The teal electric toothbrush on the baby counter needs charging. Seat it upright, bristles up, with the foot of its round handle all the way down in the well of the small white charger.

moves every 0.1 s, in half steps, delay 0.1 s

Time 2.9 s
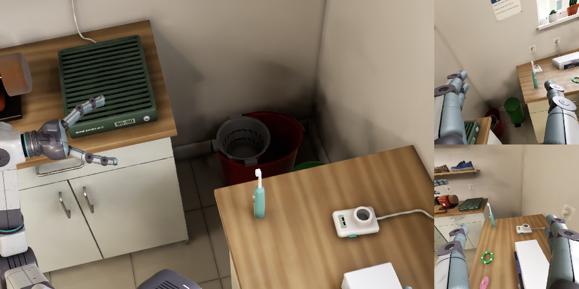C554 R562776354485521597599502515126t500425646i512574647m488574647e559813218 L426773458595511528522535409126t500575645i512426647m488426647e358853409

R499498498 L499498498
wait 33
L516510492498500501500t500499500i500501500m500501500
L535526488497498502500t500493500i500507500m500507500
L553542484493496504500t500488500i500512500m500512500
L565550479490496506500t500489500i500511500m500511500
L572558477488496507500t500491500i500511500m500511500
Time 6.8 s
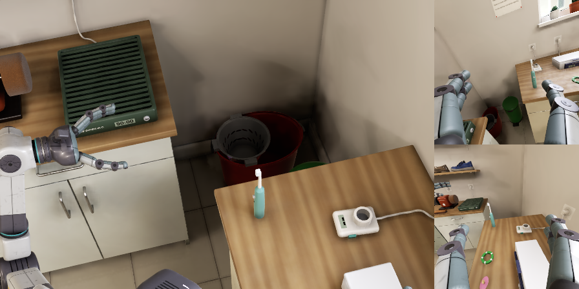C554 R562776354485521597599502515126t500425646i512574647m488574647e559813218 L433778456595514529523533409118t500568646i512433647m488433647e359856407

L576562474486494508500t500493500i500511500m500511500
L578564473482492509500t500495500i500511500m500511500
L576560474482492509500t500495500i500511500m500511500
L578562473481492512500t500494500i500511500m500511500e498496504
L578564473481492512500t500492500i500511500m500511500
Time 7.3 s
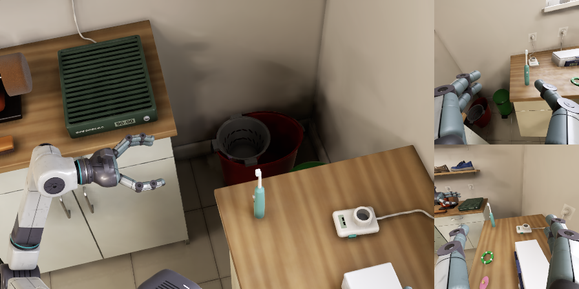C554 R563776354485521597599502515126t500425646i512574647m488574647e559813218 L453795450591525532527522406090t500557646i512450647m488450647e358859403

L576562474481492512500t500491500i500505500m500505500
L575562477483494510500t500491500i500505500m500505500
L576560479483494510500t500491500e521488534
L577562481482494509500t500501500e538496535
L577560483485494507500t500492499i500510499m500510499e548504532
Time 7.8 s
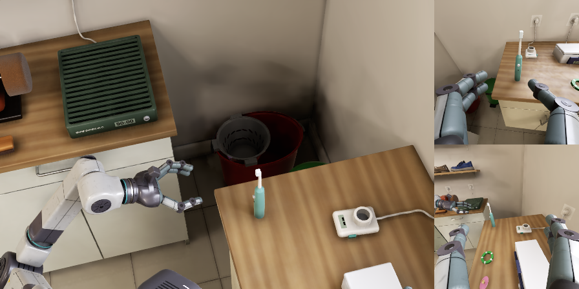C554 R563776354485521597599502515126t500425646i512574647m488574647e559813218 L475814444586540532532509406067t500545646i512460647m488460647e360855408

L573556485488494507500t500497500i500501500m500501500e553512526
L565548491490496506500t500492499i500504499m500504499e556516519
L558540495493498504500t500499500i500496500m500496500
L546532498t500501500
L535524500t500502500
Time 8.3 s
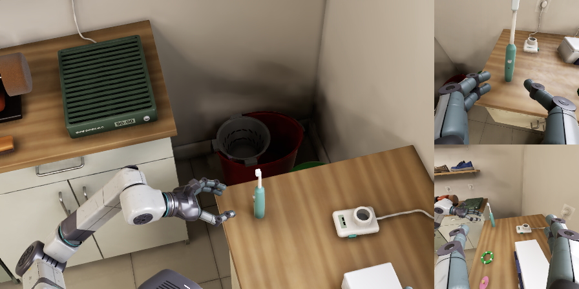C554 R563776354485521597599503515126t500425646i512574647m488574647e559813218 L494829442581549531536500407056t500538645i512465646m488465646e373858415

L516512499i500498500m500498500
L504502500
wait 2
L497498499
hold
L496496500
L494496499
